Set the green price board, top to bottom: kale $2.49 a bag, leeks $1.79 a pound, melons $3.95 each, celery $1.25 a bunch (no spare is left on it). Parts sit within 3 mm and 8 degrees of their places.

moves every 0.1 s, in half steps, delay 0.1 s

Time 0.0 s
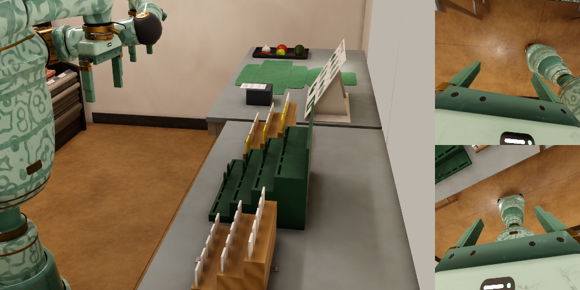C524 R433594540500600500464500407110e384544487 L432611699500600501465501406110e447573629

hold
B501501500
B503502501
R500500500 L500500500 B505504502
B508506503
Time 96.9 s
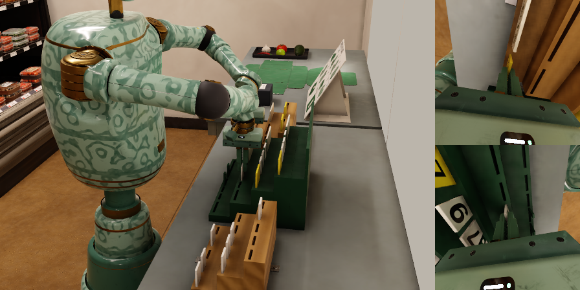C524 R517674599500600500402500520005e494596534 L524685678499600499598501482004e486601732

R499486498 L500470500
R498474496 L498458496
R498462490 L498446492
R494452469 L496432478
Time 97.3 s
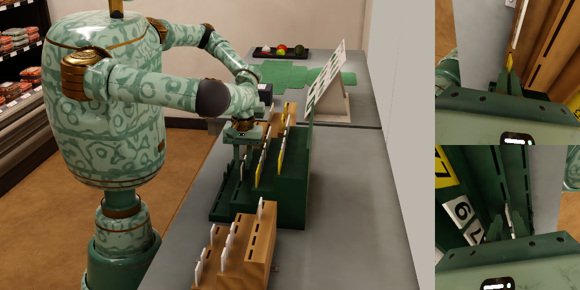C524 R517671598500600500402500520024e494594534 L524678678499600499598501482004e485599733

R492452446 L494426459
R490462427 L493432433
R489474417 L489446412e556492456
R489486412 L488460400
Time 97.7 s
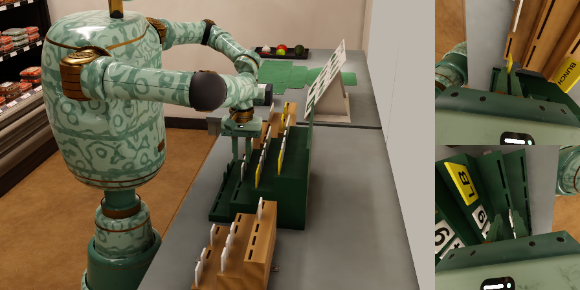C524 R515662588500600500402500520024e491587523 L523664669499600499598501482004e489596731

R489492412 L488472395
R488496413 L487484393
R488498413 L489490392499500498500
R488498413 L487494393
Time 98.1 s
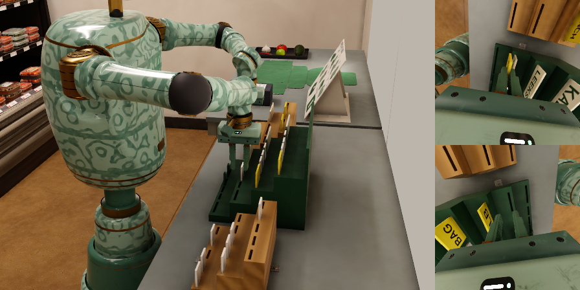C524 R513659569500600500402500520024e483584507 L521657647498600500598501482004e504596717

R487500411 L486494391
R487500411 L486492391
R489500412 L486492391
R489500412 L487492393
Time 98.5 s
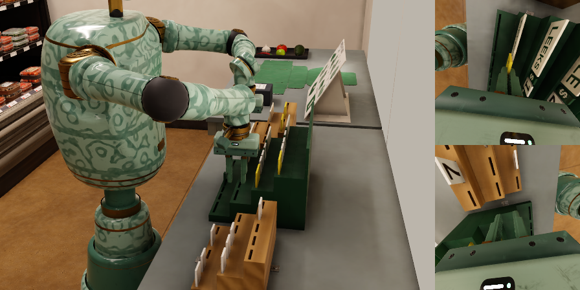C524 R510659550500600500402500520024e471582493 L518656623499600500598501482004e515599695

R488500413 L487494393
R488500413 L487496393
R488500413 L487500393
R488502413 L487508393e492514398
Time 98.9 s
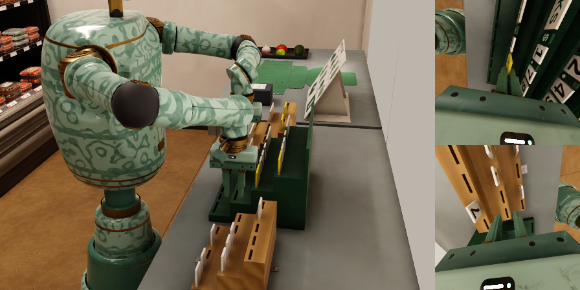C524 R508660531500600501402500520024e458582484 L515655600499600500598501482004e520599671

R488504413 L487518398
R490506414 L490534414497502499500
R489510417 L494546436
R490514432 L496546464
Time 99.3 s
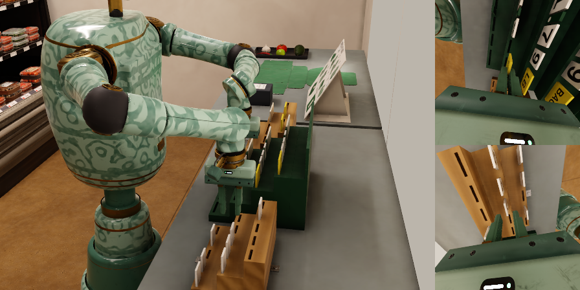C524 R505661512500600501402500520024e446582478 L513659578499600500598501482004e517602650

R492520451 L500540487
R497520475 L501528497
R498516492 L501514502
hold
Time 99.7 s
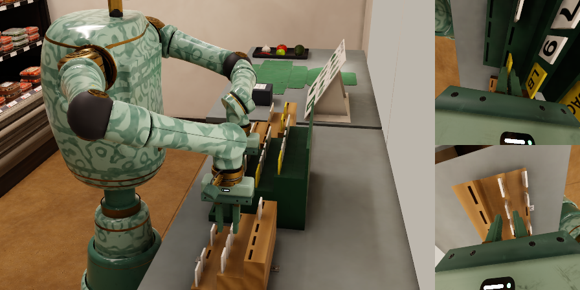C524 R504665500500600501402500520024e441584476 L512667573499600499598501481004e514607645

hold
R501498502 L500500500
hold
hold
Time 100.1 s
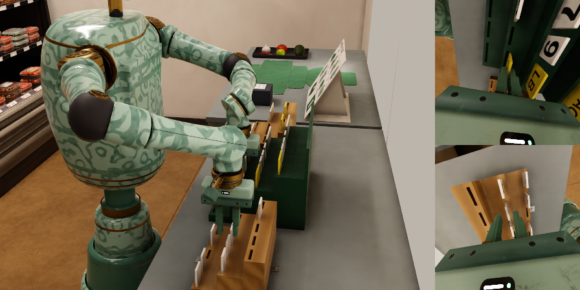C524 R504666500500600500402500520024e441584476 L512668573499600499598501481004e514607645

hold
R499510503 L495502503
R500522504 L490506502503500501500
R501530502 L492508502
R500530500 L496510500
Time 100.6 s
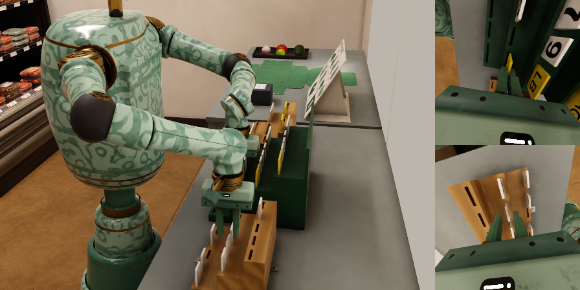C524 R504668501500600500402500520024e442585476 L511669573499600500598501481004e513607645

R498524501 L498510501
R498514501 L498510501
R498506501 L500512500
R500502500500500500476 L500514500
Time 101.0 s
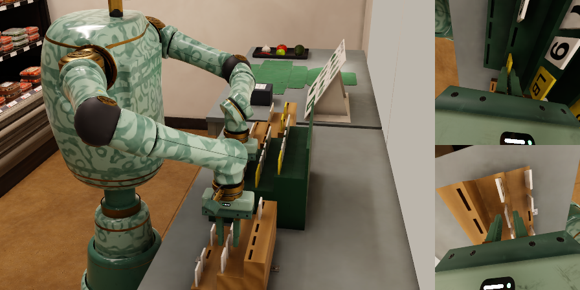C524 R504673501500600500402500520024e443587477 L511671573499600500598502481004e513609645

L500510500
L498506501
hold
hold
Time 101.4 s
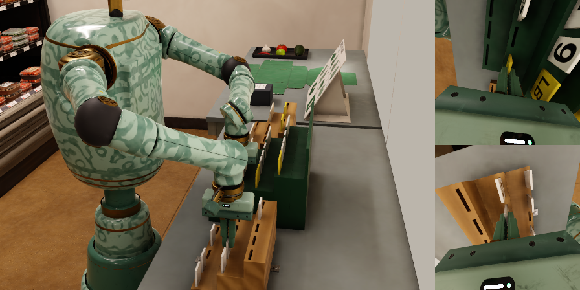C524 R504674500500600500402500520004e443587477 L511674573499600500598501481004e512610644

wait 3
R501496502 L501500502500500500520
R501490502
R500480500 L500494500
R500470500 L498486501
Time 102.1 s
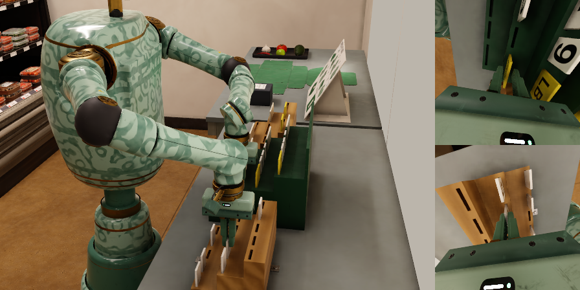C524 R504673501499600500402499520004e443587477 L511674573499600500598501481024e513610645

R498456501 L499474503
R498444501 L502462510
R498436501498500501500 L507452530e516480534
R498434505 L512452554
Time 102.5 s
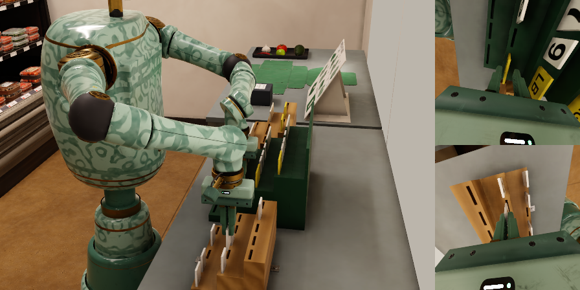C524 R504664501500600500402500520004e441584476 L511669574499600500598501481024e514607646

R502442523 L518462580
R505456544 L524472597
R508470558 L525484605
R508480565 L525492605
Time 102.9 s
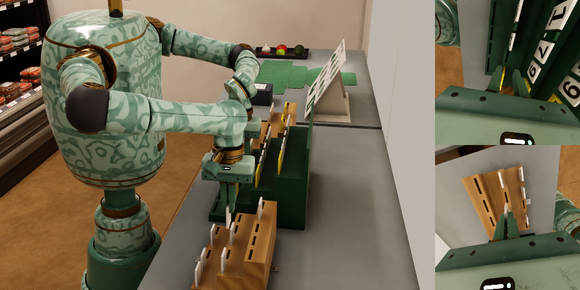C524 R504652505500600500402500520004e441580476 L515660589499600500598501481024e518602662

R507488567e538486515 L525498605e495496602
R507494567 L525500605e487496603
R507496567 L524500608e480492602
R507498567 L526500607
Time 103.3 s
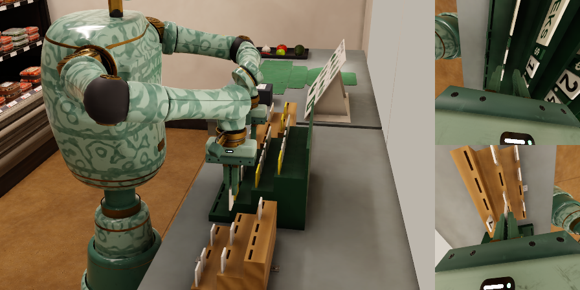C524 R506649520500600499402500520004e449577479 L521659612499600499598501481024e518601684

R508500569 L525500605
R508500569 L525500605
R507502567 L524500603
R507500567 L524500603
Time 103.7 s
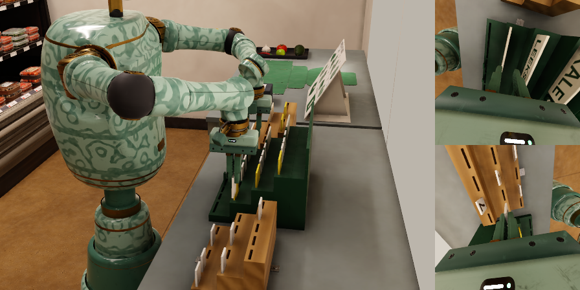C524 R508649534499600499402499520004e459577485 L526659635499600499598501481024e511598705

R507502567 L524500603
R507502567 L525500605
R507502567 L525500605
R507500567 L524500603
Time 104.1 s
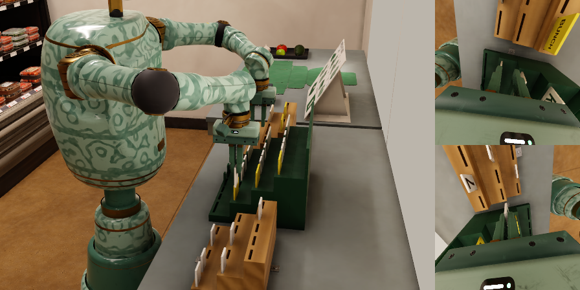C524 R510650549499600499402499520004e470578493 L532659658499600499598501481024e500594722

R509502566 L524500603
R509504566 L524500603
R507504567 L527500604
R507506567 L525498605
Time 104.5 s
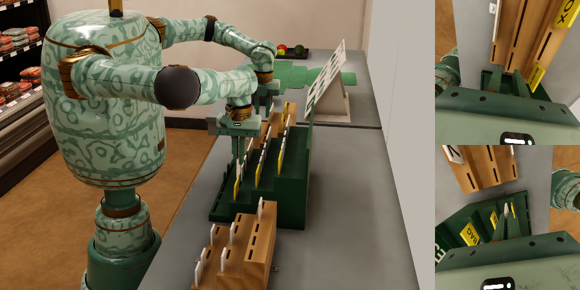C524 R512650564499600499402499520004e479579502 L537659680499600499598500481024e489592732

R507510567 L524498603
R507514565 L524500603
R507520561 L524502603
R507530557 L524504603
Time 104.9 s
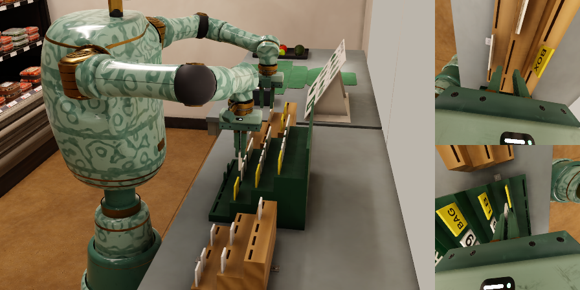C524 R514653578499600499402500520004e487581514 L543659703500600499598500481024e481590737

R505546539 L524506597
R502556519 L522510589
R498552505502500499500 L518516571
R498540501 L512520549
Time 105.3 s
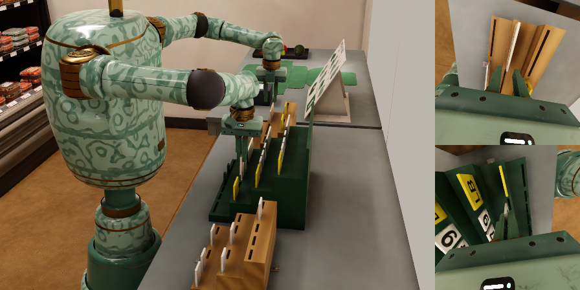C524 R516662587499600499402500520004e491587523 L549661725500600499598500481024e479590738

R500526500 L506520526
R500514500 L502516508
hold
R499500498 L499502498
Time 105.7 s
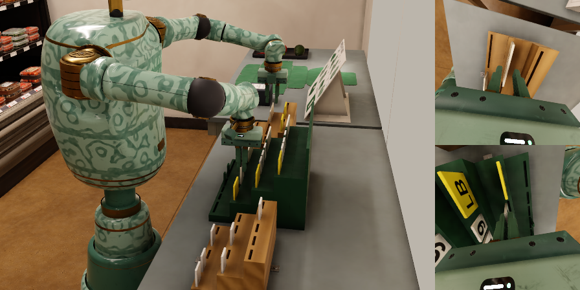C524 R516669587500600499402500520004e491592523 L550665732500600499598500481024e481592737

hold
hold
hold
hold
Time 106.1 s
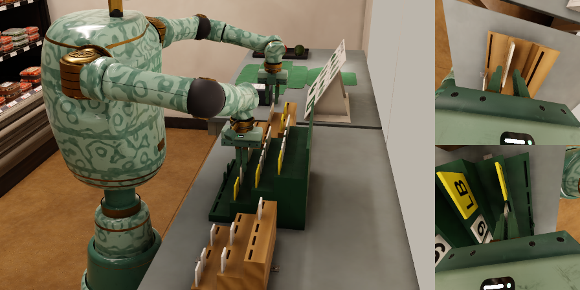C524 R516669587500600499402500520004e491592523 L550665732500600499598500482024e481592737

hold
R494502501 L499508498
R490504502 L499520498
R492506502 L499530498
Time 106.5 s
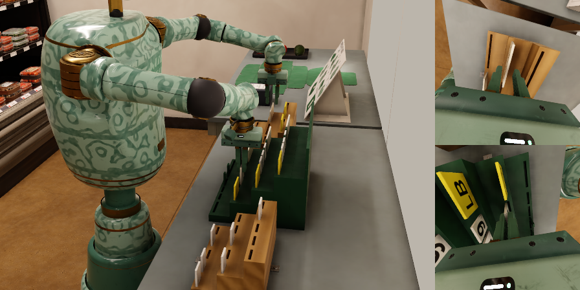C524 R515669587500600499402500520004e491592523 L550666731500600499598500482024e481592737

R496508502 L499530498
R498510501 L499524498
R498512501 L500516500
R500514500
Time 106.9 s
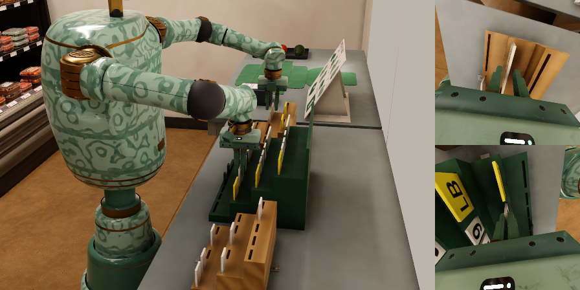C524 R514671587500600499402500520004e491593524 L551672731500600500598500482024e482594736

R500514500 L498500501500500500476
R499510498
R497506499
L499500498
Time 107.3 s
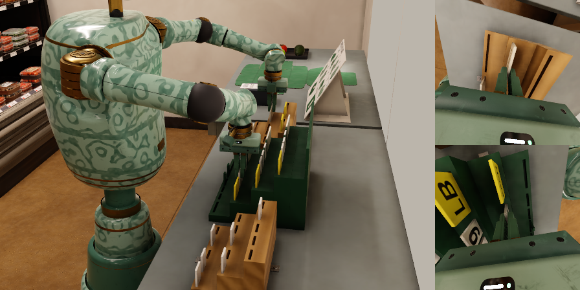C524 R514674588500600499402500520004e491595524 L551673731500600499598500482004e482594736

hold
R500500500
hold
hold
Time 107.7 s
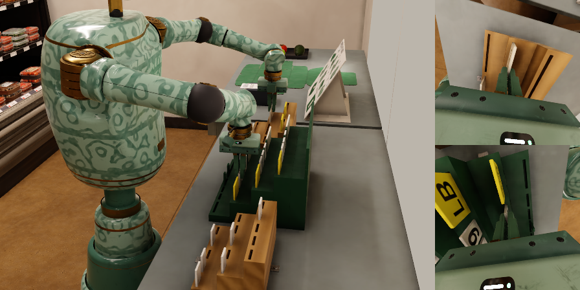C524 R514674588500600499402500520004e491595524 L550673731500600500598500482004e482594736

hold
hold
hold
hold
